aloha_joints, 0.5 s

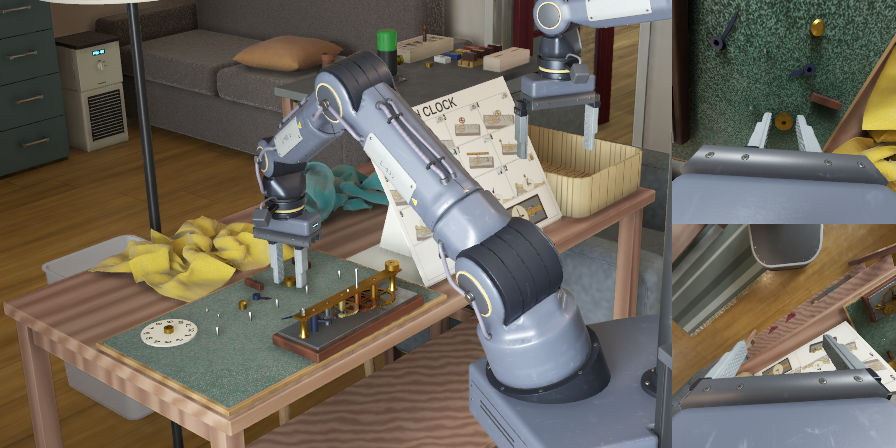R joints -34 26 -5 87 -16 77 35, 443 -42 1048, 0 0 -100, 0 100 0, 110. L joints 12 48 -10 69 -14 58 -57, 574 389 825, 0 0 -100, 72 70 0, 35. Torso joints 471. Base. Camera -1151 777 1632, 89 -25 -37, -28 -96 -4
[0.203, 0.831, -0.179, 1.207, -0.242, 1.004, -0.995, 0.31, -0.602, 0.447, -0.079, 1.524, -0.272, 1.350, 0.610, 1.00, 0.471, 0.000, 0.000, 0.000]

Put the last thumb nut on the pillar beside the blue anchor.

[0.201, 0.826, -0.179, 1.207, -0.242, 1.010, -0.995, 0.00, -0.601, 0.447, -0.079, 1.524, -0.272, 1.349, 0.610, 1.00, 0.471, 0.000, 0.000, 0.000]
